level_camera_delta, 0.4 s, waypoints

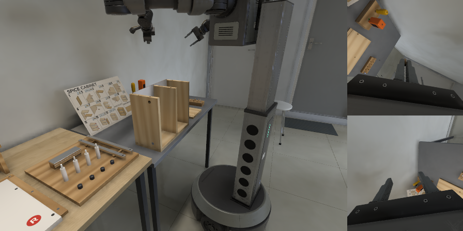R 126 57 1696, -79 57 21, 55 82 -15, 70. L -163 36 1276, -7 57 81, -5 -82 57, 6. Base. Camera 1279, -1 40 91, 100 3 0

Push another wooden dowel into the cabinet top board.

R501500500 L500500500500499500494 B469496641
